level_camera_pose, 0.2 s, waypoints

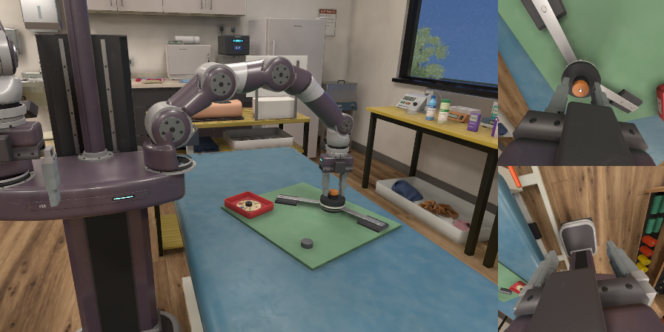R -367 241 516, 0 100 0, -95 0 -30, 94. L 278 449 1053, 1 100 0, -100 0 -6, 44. Base. Camera 518, 0 33 94, 100 -1 0
R408560379500600500405500470094 L569612513501600500400500494044 B500500500

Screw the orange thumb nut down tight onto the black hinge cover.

L569610513501600500400501494044
